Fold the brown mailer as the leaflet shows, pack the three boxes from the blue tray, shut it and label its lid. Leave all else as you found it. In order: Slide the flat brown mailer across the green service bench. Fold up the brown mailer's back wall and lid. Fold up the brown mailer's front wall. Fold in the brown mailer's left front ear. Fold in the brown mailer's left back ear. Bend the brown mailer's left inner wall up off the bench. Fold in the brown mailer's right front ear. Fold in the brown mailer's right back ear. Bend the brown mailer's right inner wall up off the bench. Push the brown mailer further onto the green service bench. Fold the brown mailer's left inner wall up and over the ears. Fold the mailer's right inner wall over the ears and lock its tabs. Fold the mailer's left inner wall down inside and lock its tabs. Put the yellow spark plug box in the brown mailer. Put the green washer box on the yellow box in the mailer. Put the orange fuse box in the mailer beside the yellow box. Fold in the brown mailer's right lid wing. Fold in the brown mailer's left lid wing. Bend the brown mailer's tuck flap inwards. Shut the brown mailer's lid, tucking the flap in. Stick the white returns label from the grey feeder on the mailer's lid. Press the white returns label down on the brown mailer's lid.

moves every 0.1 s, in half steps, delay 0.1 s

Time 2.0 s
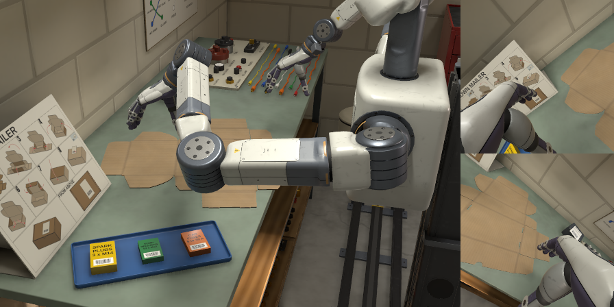C529 R550669674500600500403500526096t515488623i521606624m504606625r487607622l472604602e629565649 L458660588500600500597500474096t515512623i521394624m504394625r487393622l472396602e492640504

hold
R500496500 L500496500
R500482500e500482500 L500482500e500482500
R500466500e499464501 L500466500e500464500
R500450500e501452499 L500450500e500450500
R501446499e506452494 L501444499e500450503
R500446500e506454494 L500446500e500452503
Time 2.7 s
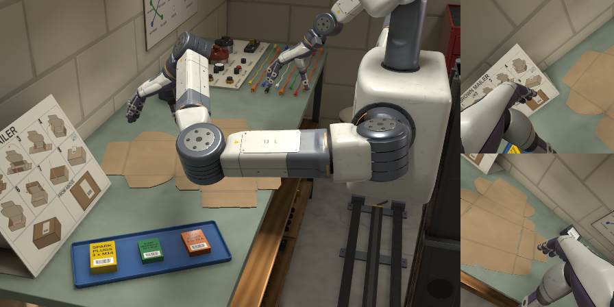C529 R550662674500600500403500526096t515488623i521606624m504606625r487607622l472604602e629557648 L458653588500600500597500474096t515512623i521394624m504394625r487393622l472396602e492632504

R500450500e503454497 L500450500e500454503
R500456500e499456501 L500458500e500456500
R500456500e499454501 L500456500e500454500
R500460500e496456504 L500460500e501456499
R500470500e492460509 L500470500e500464497
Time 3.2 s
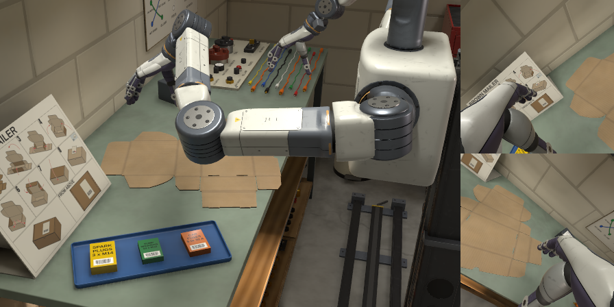C529 R550650674500600500403500526096t515488623i521606624m504606625r487607622l472604602e630545648 L458640588500600500597500474096t515512623i521394624m504394625r487393622l472396602e492621504

hold
hold
hold
hold
hold
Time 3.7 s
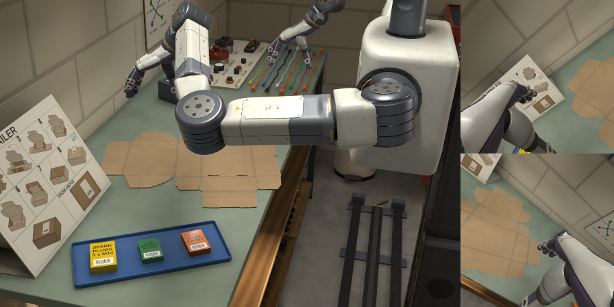C529 R550647674500600500403500526096t515488623i521606624m504606625r487607622l472604602e629542649 L458638588500600500597500474096t515512623i521394624m504394625r487393622l472396602e492618504

hold
B500497500
B500488500
B500477500
B500465500
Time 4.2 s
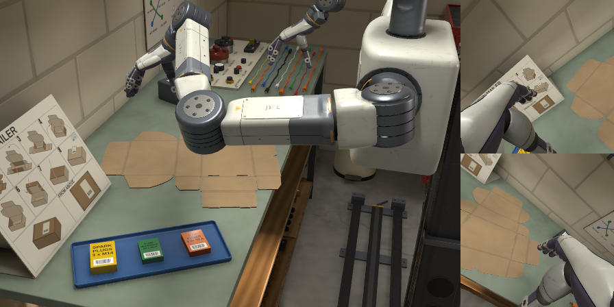C529 R550647676500600501403500526096t515488623i521606624m504606625r487607622l472604602e630542653 L458638590500600500597500474096t515512623i521394624m504394625r487393622l472396602e493618508

B500455500
B500446500
B500441500
B500437501
B500435501
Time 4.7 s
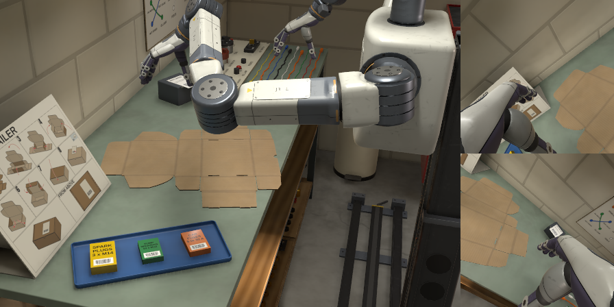C529 R558647703500600500403500526096t515488623i521606624m504606625r487607622l472604602e637542682 L466638618500600500597500474096t515512623i521394624m504394625r487393622l472396602e501618537

B500435500
B500436500
B500440500
B500447500
B500455500
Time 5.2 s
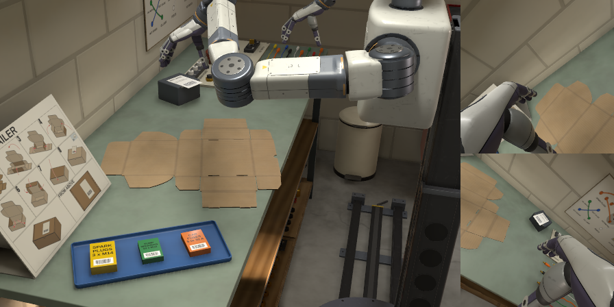C529 R566647737500600500403500526096t515488623i521606624m504606625r487607622l472604602e646542714 L474638651500600500597500474096t515512623i521394624m504394625r487393622l472396602e509618569

B499465501
B499476501
B501487500
hold
hold
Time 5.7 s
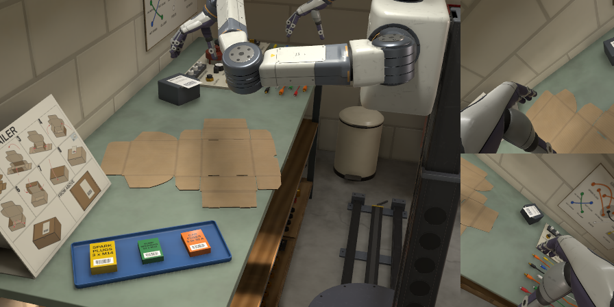C529 R570647751500600500403500525096t515488623i521606624m504606625r487607622l472604602e649542725 L478638665500600500597500475096t515512623i521394624m504394625r487393622l472396602e512618580

hold
hold
hold
hold
hold
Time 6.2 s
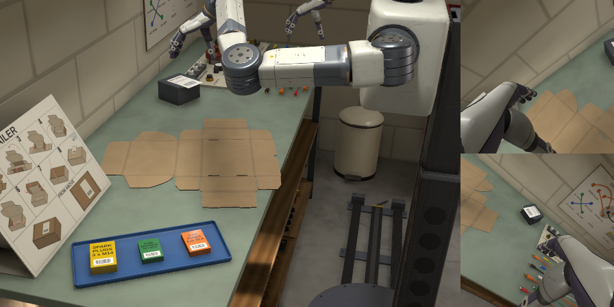C529 R570647750500600500403500525096t515488623i521606624m504606625r487607622l472604602e649542725 L478638664500600500597500475096t515512623i521394624m504394625r487393622l472396602e512618579

hold
hold
hold
hold
E509504
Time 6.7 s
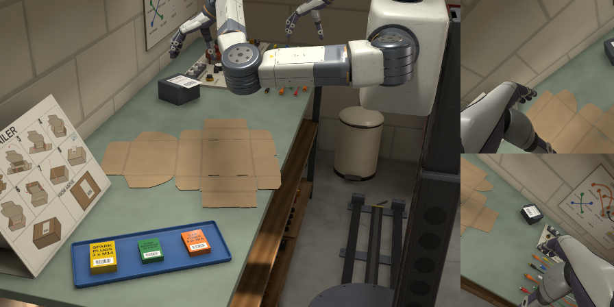C529 R570647750500600500403500525096t515488623i521606624m504606625r487607622l472604602e649542725 L478638664500600500597500475096t515512623i521394624m504394625r487393622l472396602e512618579

E533515
E565530
E592542
E602547
E590541
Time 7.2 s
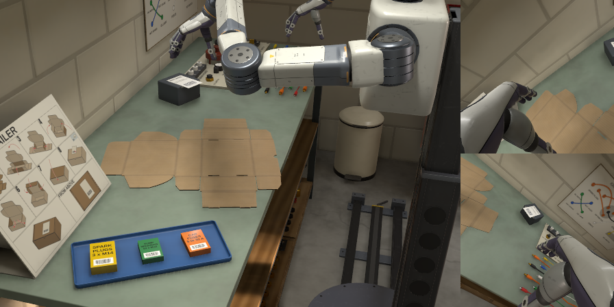C529 R570647750500600500403500525096t515488623i521606624m504606625r487607622l472604602e649542725 L478638664500600500597500475096t515512623i521394624m504394625r487393622l472396602e512618579

E560527
hold
hold
hold
hold
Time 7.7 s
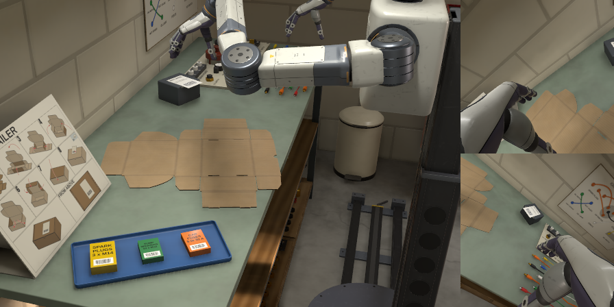C529 R570647750500600500403500525096t515488623i521606624m504606625r487607622l472604602e649542725 L478638664500600500597500475096t515512623i521394624m504394625r487393622l472396602e512618579

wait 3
Lt514491502i501494498m500497500
Lt545465498i502482491m500486497r499494498l499499499
Lt559434481i504473484m500477494r498484493l497496498
Lt542414461i505470477m500466485r496469483l493489492
Lt502418453i503480483m500472484r496475485l489481483
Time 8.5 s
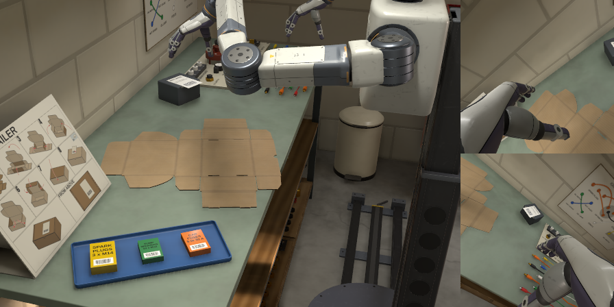C529 R570647750500600500403500525096t515488623i521606624m504606625r487607622l472604602e649542725 L478638664500600500597500475077t570467616i524373613m504375621r486382617l470395602e512618579

Lt480446468m500478484r497480484l492487488
Li501495495r499491490l495493493
Lt489491495i501496496m501494494r499494493l498497496
Lt495496498r500498497
L498502501t497498500i500497496l499498497
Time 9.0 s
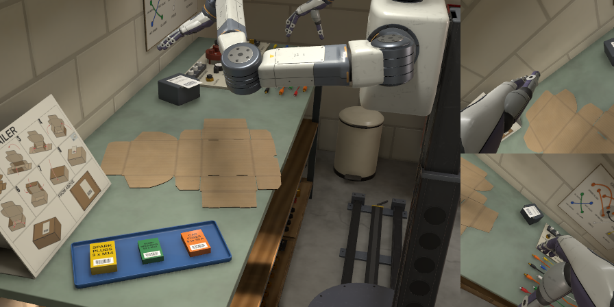C529 R570647750500600500403500525096t515488623i521606624m504606625r487607622l472604602e649542725 L478638664500600500597500475029t557397575i527358600m504347602r482356598l461379588e512618580

L495504505505500503500i500496495
L490508511510498506500t499500500i500498497
L484512517517496508500i500498497
L479516522521496511500i500498497
L476520527529498515500
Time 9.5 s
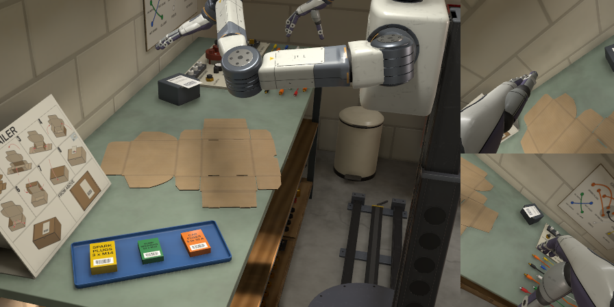C529 R570647750500600500403500525096t515488623i521606624m504606625r487607622l472604602e649542725 L475640667496600508597506476029t555396575i526358599m505346602r483355597l460377585e512622579

L475522531534500518500i501497496e505536478
L478520535540500518500i501498498e506538474
L483518539544504519500e510548475
L492520541546508519500i500498497e513556472
L502518541548512518500i500498497e517558469
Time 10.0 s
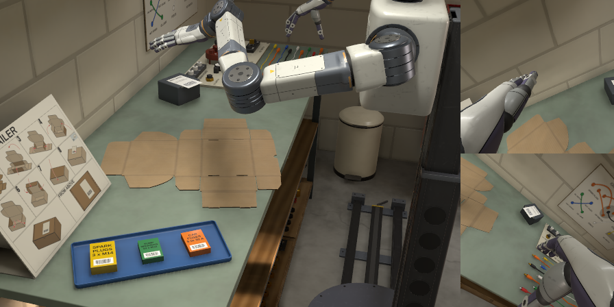C529 R570647750500600500403500525096t515488623i521606624m504606625r487607622l472604602e649542725 L469644676482590539594527481030t555396574i527356597m505346602r483355597l460377585e514633573

L510514530548516518500i500500499e519556462
L512512515549520520500i500501501e522556451
L503514487542522526500e524552434
L485520452531522531500e523540415
L467528414518522537500e526526396
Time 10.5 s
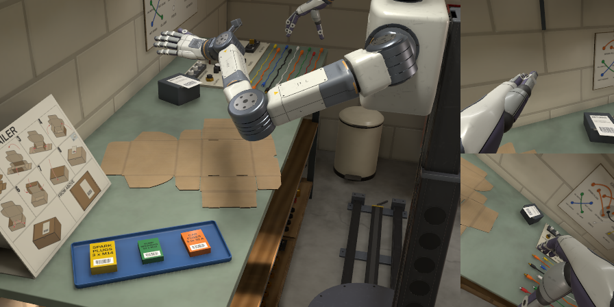C529 R570647750500600500403500525096t515488623i521606624m504606625r487607622l472604602e649542725 L471647681476565572584552481030t555396574i527356596m505346602r483355597l460377585e519645559

L461538384502522541500e531512382
L471552367490524540500e538502376
L490568360481528536500e545496379
L508582357470532528500e548486384
L524594355462534522500e552478391
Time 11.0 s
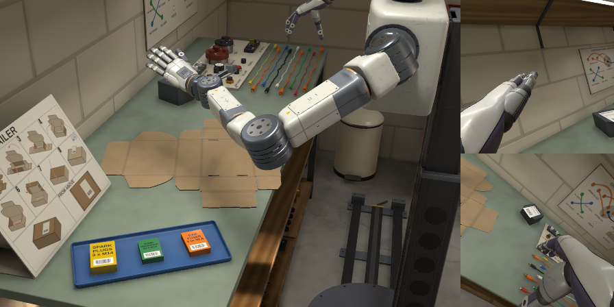C529 R570647750500600500403500525096t515488623i521606624m504606625r487607622l472604602e649542725 L465659651472560575557573463030t555396574i527356597m505346602r483355597l460377585e529645530

L534602353458534513500e553472401
L543608348453534504500e553468412
L549604347452532498500e551464420
L553596346451528494500e550462429
L554588349452524490500e546462440
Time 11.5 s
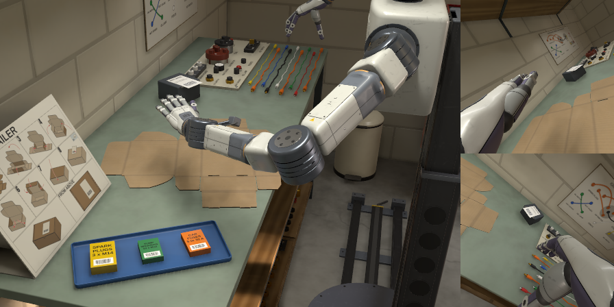C529 R570647750500600500403500525096t515488623i521606624m504606625r487607622l472604602e649543725 L475685613485583554536555425030t555396574i527356597m505346602r483355597l460377585e542638508

L552576358453520487500e543462450
L549560371460516488500e537466459
L541546390466512488500e533472467
L533532413472508489500
L524522436479506491500
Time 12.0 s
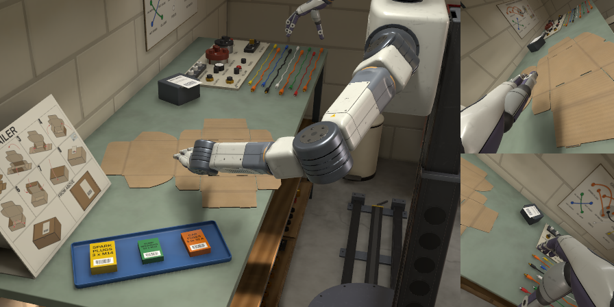C529 R570647750500600500403500525096t515488623i521606624m504606625r487607622l472604602e649542725 L488702580499597523527522406030t555396574i527356597m505346602r483355597l460377585e552630498

L515512461486504495500
L506506484
hold
hold
hold
Rt515509502i501506498m500502500
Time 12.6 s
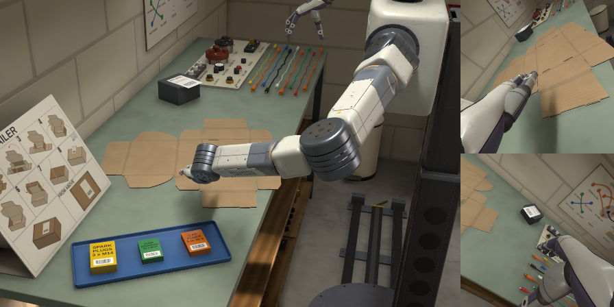C529 R570647750500600500403500525096t515488623i521606624m504606625r487607622l472604602e649542725 L491704572503599515525514404030t555396574i527356597m505346602r483355597l460377585e553628497

Rt545536498i502518491m500514497r499507498l499501499
Rt559566481i504527484m500523494r498516493l497504498
Rt541586461i505530477m500535485r496531482l493511492
Rt502582453i503520483m501529483r496525485l489519483
Rt481554467i502511489m501519487r497520484l492513488
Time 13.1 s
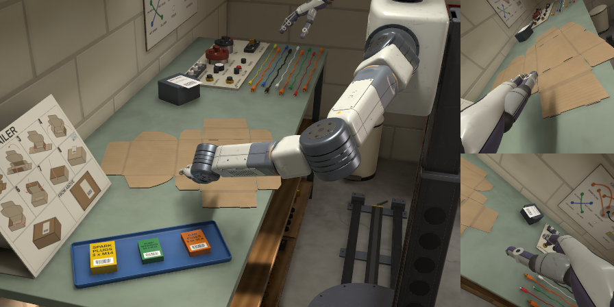C529 R570647750500600500403500525047t578577590i526637605m504642612r484635607l465614595e649542725 L491704572503599515525514404030t555396574i527356597m505346602r483355597l460377585e553628497

Rt479527484m500511490l495507493
Rt490508495r499505494l498503496
Rt494503500i500503496r500502497
Rt497501500l499502497
R499502504i500503496
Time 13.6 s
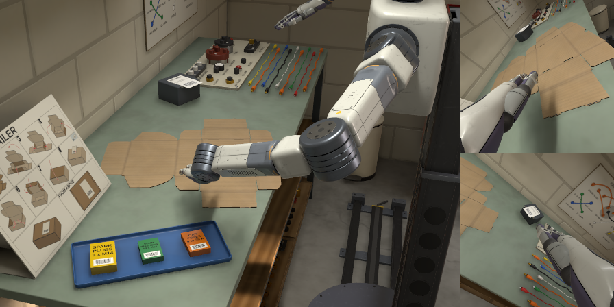C529 R570647750500600500403500525028t556604575i526641601m504653602r482644597l460622587e649542725 L491704573503599515525514404030t555396574i527356597m505346602r483355597l460377585e553628497

R497504511499498502500
R494508518497496503500
R493510522497496505500
R493514527497496505500
R489518530495494505500
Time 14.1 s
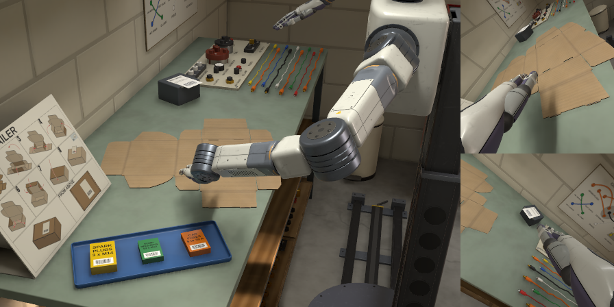C529 R568649754497600498403498523028t555604574i526641600m504653602r482644597l460623585e652548730 L491704573503599515525514404030t555396574i527356597m505346602r483355597l460377585e553628497

R486524533495492505500
R484532535496490507500
R481538536494488508500
R478546533494486508500e515592556
R470554528493486506500e506600556
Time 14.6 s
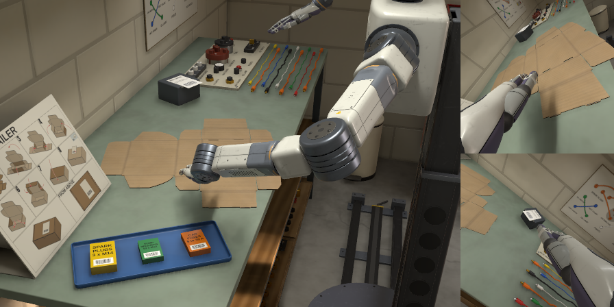C529 R564657762492599492401493514028t555604574i526641600m504653602r483645597l460623585e657567743 L491704573503599515525514404030t555396574i527356597m505346602r483355597l460377585e553628497

R465562524493484506500
R457568516493480506500
R450574507493478506500e471614547
R441580497493476506500e461616541
R432580487495472505500e448616537
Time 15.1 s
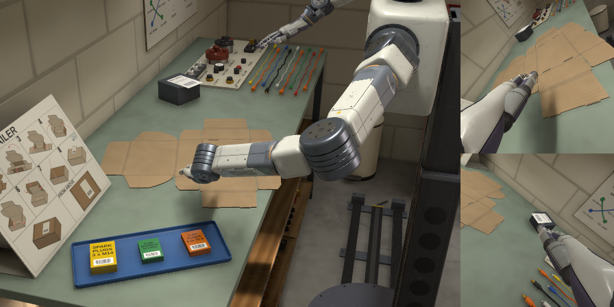C529 R552675765489598484401489497028t555604574i526641600m504653602r482645597l460623585e651594756 L491704573503599515525514404030t555396574i527356597m505346602r483355597l460377585e553628497

R427578476497470503500e435608527
R418574464497468505500
R416572454497466505500
R411564445499466504500e408590503
R411556438501466504500e402574497
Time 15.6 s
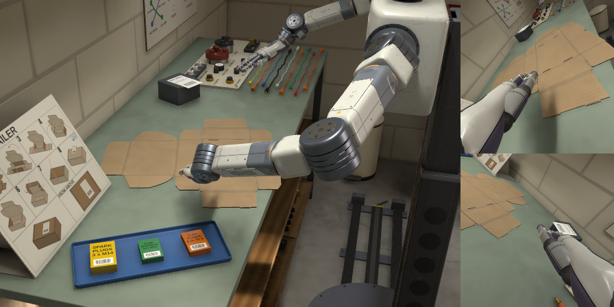C529 R533693756491597478406485470028t555604574i526641600m504653602r483645597l460623585e632620760 L491704573503599515525514404030t555396574i527356597m505346602r483355597l460377585e553628497

R410548433503464503500e398562490
R413540430505464503500e398554483
R417532427505464503500e403542478
R424524429505466505500
R430516431505468505500
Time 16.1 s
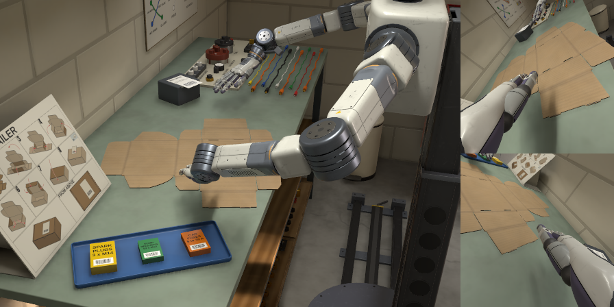C529 R511703738495598479420484442028t555604574i526641600m504653602r483645597l460623585e607633756 L491704573503599515525514404030t555396574i527356597m505346602r483355597l460377585e553628497

R438510436505472505500
R445506440507474502500
R453504448507476502500e437504473
R459500455505480503500
R470500464505484503500
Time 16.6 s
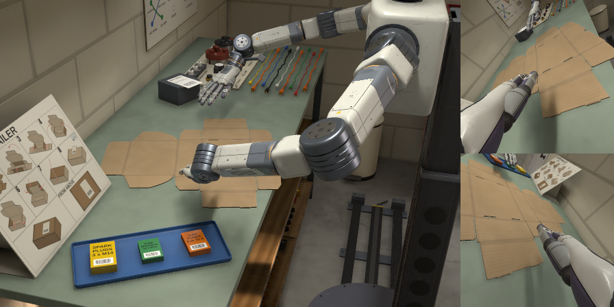C529 R498704724497599483435485425028t555604574i526641600m504653602r483645597l460623585e590636748 L491704572503599515525514404030t555396574i527356597m505346602r483355597l460377585e553628497

R478500473502488501500
R485498483502492501500
hold
hold
hold
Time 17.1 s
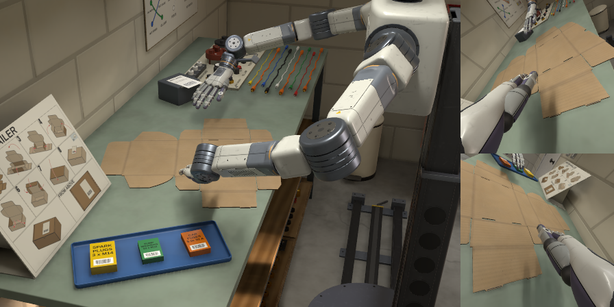C529 R495704721497599485440486421028t555604574i526641600m504653602r483645597l460623585e585637746 L491704573503599515525514404030t555396574i527356597m505346602r483355597l460377585e553628497

R497548495500502500500 L497524497
R491588490500504500500 L494548491
R494578491 L491562490
R493534498 L490560492
R498522501 L495556495
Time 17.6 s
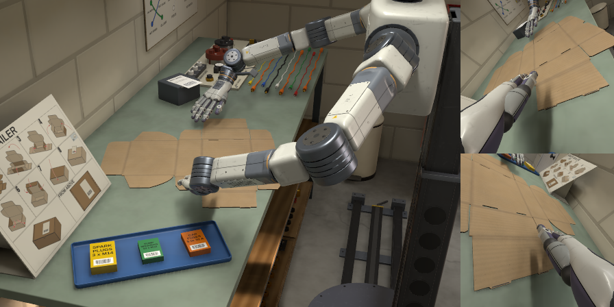C529 R494717719497599485439486422028t555604574i526641600m504653602r483645597l460623585e582643741 L489715571503599515525514404030t555396574i527356597m505346602r483355597l460377585e551634499

R502532499 L499548498500500500500
R502538501 L500540500
R500534500 L500532500
R499522498 L500522500
hold
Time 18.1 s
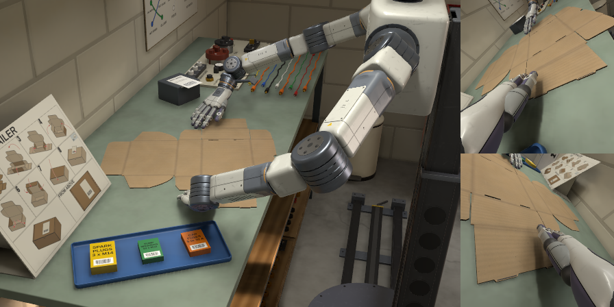C529 R494723719496599484439485422030t555604574i527643598m504655601r483645597l460623585e581647738 L489723571503599516525515404031t555396574i527356596m505345600r483355596l460377585e550639502

Ri500501498r500499502 Lm499502503r500500501
Ri501501498r500500501
Ri501501498m501498502r500499501 Lm499503504r500501502
R502506499503498497500i501501498r500500501 L505504503i500501502m499502502
R505504497503492497500i501501497m500497503 L513500509r499500500
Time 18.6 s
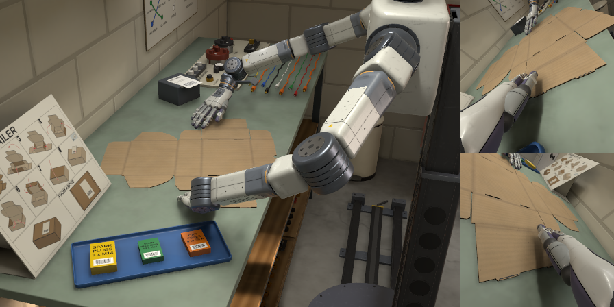C529 R494723719495599483439484422030t555604574i527643598m504655600r482645597l460623585e581647738 L489724571502599517525516405031t555396574i527356596m504345600r482354597l460377585e551639502

R514502498503486497500i501501497 L520500511m500502502
R525502500503486497500i501501497m501497503r500501499 L521502509m501504504
R546504502i501501496r500499500 L523502502498502499500i500501501r501501501
R571504502i501502495m502497503r500501499 L529502499498504499500
R591504499501500498500i501502495m502497504 L534502497i500501500m502504505
